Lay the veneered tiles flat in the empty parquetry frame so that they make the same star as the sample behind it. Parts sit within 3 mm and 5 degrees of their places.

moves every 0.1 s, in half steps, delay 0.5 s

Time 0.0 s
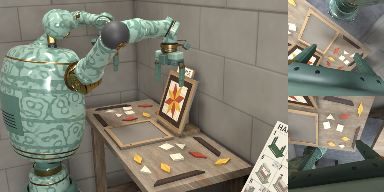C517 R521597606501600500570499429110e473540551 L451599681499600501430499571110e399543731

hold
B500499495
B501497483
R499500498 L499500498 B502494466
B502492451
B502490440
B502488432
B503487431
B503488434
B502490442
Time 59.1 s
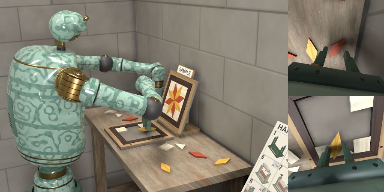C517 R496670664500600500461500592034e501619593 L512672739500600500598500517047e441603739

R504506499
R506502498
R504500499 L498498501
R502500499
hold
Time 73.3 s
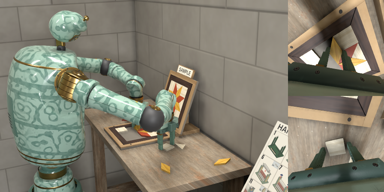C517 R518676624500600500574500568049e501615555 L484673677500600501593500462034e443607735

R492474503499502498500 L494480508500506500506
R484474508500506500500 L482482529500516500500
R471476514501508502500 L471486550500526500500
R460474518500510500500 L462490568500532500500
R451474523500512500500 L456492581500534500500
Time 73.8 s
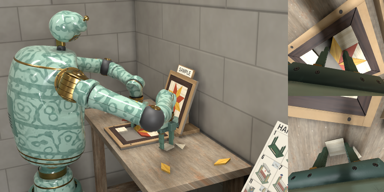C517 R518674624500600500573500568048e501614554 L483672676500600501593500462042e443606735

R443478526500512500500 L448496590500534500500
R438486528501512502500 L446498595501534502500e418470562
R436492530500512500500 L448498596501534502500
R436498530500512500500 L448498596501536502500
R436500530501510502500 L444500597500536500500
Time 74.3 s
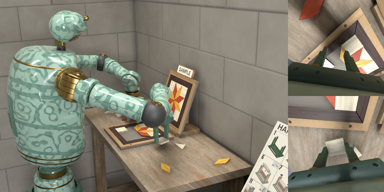C517 R508667629501600500579499561048e503611556 L474669693501600500580500439048e432601747

R436500530501510502500 L444500597502534499500
R436504528500512500500 L446500595502534499500
R439508527500512500500 L448500596501536502500
R447510524501512502500 L448500596501536502500
R458512519501512502500e497514535 L449504591503534501500
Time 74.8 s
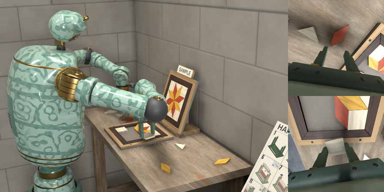C517 R494666636500600500585499553048e505609565 L462668716500600500559500419048e408595762

R469510515500510500500e496514525 L455510579502530499500
R480508509500508500500 L466512560500524500500
R489504506 L476512542501518502500
R494502502500504500500 L488508525503512501500
R497500499500502500500 L495502510
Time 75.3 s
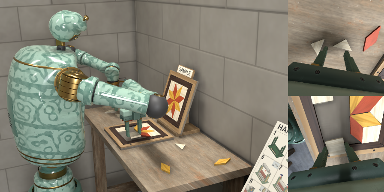C517 R479668643500600500590500543048e505611576 L448669740500600500531500405048e384592766

hold
hold
R500498500
hold
hold
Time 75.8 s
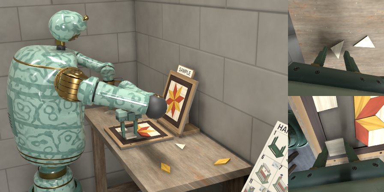C517 R476670644500600500592500539048e505612578 L443672751500600500516500401048e376592766

hold
R503504501 L499510498
R503508503501502502500 L499520498
R503508503 L498522501
R501506502 L498518501
R498506501 L499510498
R497508499 L499506498
R499506496
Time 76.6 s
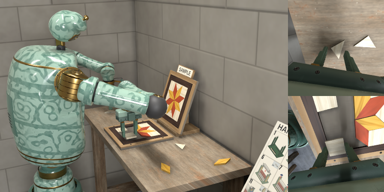C517 R477670644500600500592500539048e505613578 L443673750500600500516500401048e377593766

R496502495 L500500500498500501500
R496500495
hold
hold
hold
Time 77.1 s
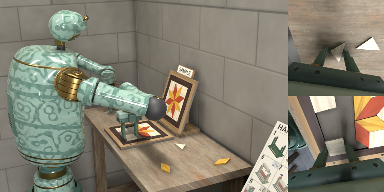C517 R477672645499600500592501538048e504614578 L443677750500600500516500401048e378593766

hold
R497500499500500500515 L497500499500500500460
R497500499500500500508 L497500499500500500460
L500500500500500500466
R500498500 L500498500
R500494500 L500492500
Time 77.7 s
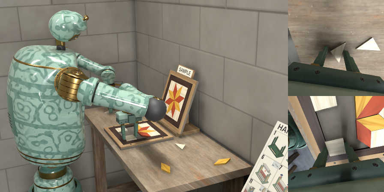C517 R476673644499600500592500538048e504614578 L443677751499600499516500401048e378593766

R500486500 L499480498
R509482495500504500491 L503470490
R526482483500512500500 L510466473502498499500
R547486471500518500500 L522466452500496500500
R563490462500522500500 L532468432500494500500e549486502
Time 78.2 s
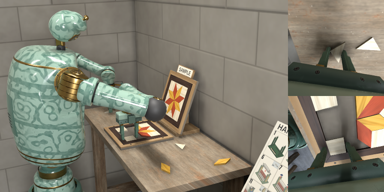C517 R476672644499600500592501538056e504614578 L443676751499600499517499401033e378593766

R576492455500526500500 L539474415500494500500e568490500
R582496449499526498500 L546486404500494500500e585498494
R586498448499526498500 L547496397498494501500
R589500444500526500500 L549498395497494499500
R589500446500524500500 L547500395497494499500
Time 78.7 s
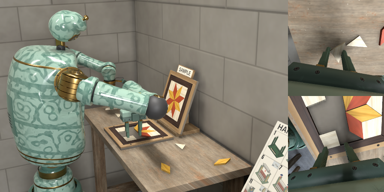C517 R485668639499600501596500527047e505610570 L447668741500600500519500402033e382591766

R588498447500524500500 L547500395500494500500
R586498448499526498500 L547498397500494500500
R589498444499526498500 L547498395
R589500444499526498500 L547498395497496499500
R588500447500526500500 L547500397499494498500e589510434
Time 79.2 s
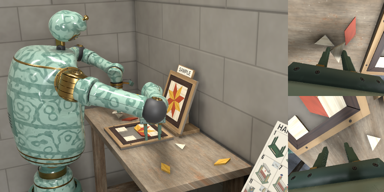C517 R508668625500600501600500504047e503607553 L459666715500600500525500403033e407593762

R588498447500526500500 L547500397499494498500
R586498448499524498500 L547498397499494498500
R588498449499524498500 L547498395497494499500
R588500449499526498500 L547500397499494498500
R588500449499526498500 L546504404499494498500
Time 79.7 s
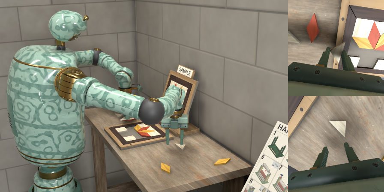C517 R531668611499600501598501480047e500605546 L472666688499600500530500404033e433596747

R588500447499524498500 L539510417499494498500
R583504451497524499500 L532514432499494498500
R571510459497522499500 L524514452499496498500
R557512468499518498500 L517510469
R539510478499514498500 L509506484500498500500
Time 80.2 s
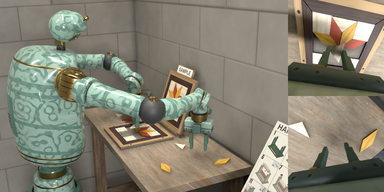C517 R554668596499600501591501458047e501605548 L484667661500600501535501406033e451599725

R521506488499508496500 L504504492500498500500
R509502497
hold
hold
R498498501500500500500
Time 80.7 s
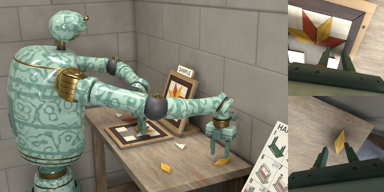C517 R571671586499600501582501443047e505606560 L490670649500600500538500408033e456602712

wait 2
R497510499 L498502501
R496520499500502500500 L498506501
R497522499 L498508501
R497516499 L498506501
R497510499 L498506501
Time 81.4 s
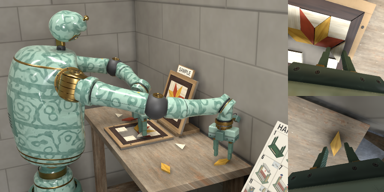C517 R572671585500600500581500442047e505606561 L490670649500600500539500408033e456602712

R498506501 L500508500
hold
L500504500
hold
hold
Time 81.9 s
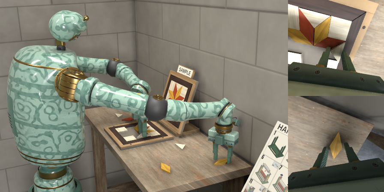C517 R572676585500600500581500441047e505608562 L490672649500600500539500408033e456603712

hold
hold
hold
R500498500500500500460 L499498498500500500514
R500498500500500500460 L499498498500500500509
R500498500500500500460
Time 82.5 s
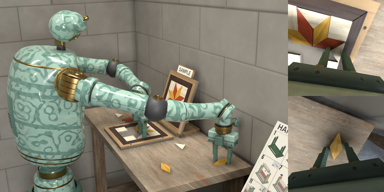C517 R572676585500600500581500441047e505608562 L490673649500600500539500408033e456604712

R498500501500500500490 L498500501
R498500501500500500490
R499498498500500500490
R499498498
hold
R498492501 L500494500
R498480501 L500486500
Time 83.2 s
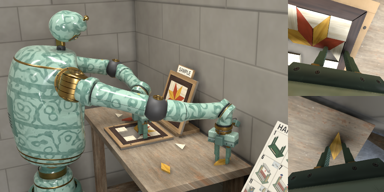C517 R572676585500600500581500441034e505608562 L490673649500600500539500408047e456604712

R492470507502496499500 L496482506500498500506
R478468516500488500500 L493486517
R457468529500482500500 L490490533500496500500
R438468542500476500500 L488490544500494500500
R425474553501474502500 L486490553500494500500
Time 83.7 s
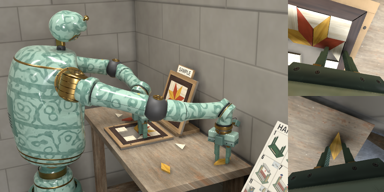C517 R572674585500600500581500441034e505607561 L490672649500600500539500408042e456603712

R416486563501474502500 L484492558500494500500
R411496568499474503500 L483496563500494500500
R407500570499474503500 L481498563500494500500
R409500567501474502500 L483498561501494502500
R407500568501474502500 L483498563501494502500
